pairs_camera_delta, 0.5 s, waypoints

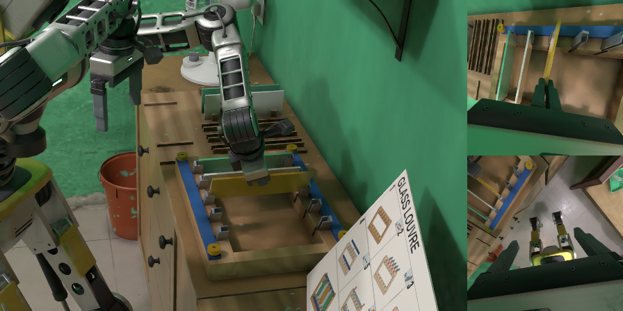R -210 -82 1358, -5 87 50, -38 45 -81, 110. L 59 48 1572, 22 50 83, 18 82 -54, 5. Base. Camera 941, 5 -87 -50

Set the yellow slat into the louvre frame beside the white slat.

R: position x=+0 y=+0 z=+0 | L: position x=-1 y=+7 z=+11 rotation rx=-0.2 ry=+0.3 rz=-0.4 grip=-5 | base forward=+0 left=+0 turn_left=+0.0
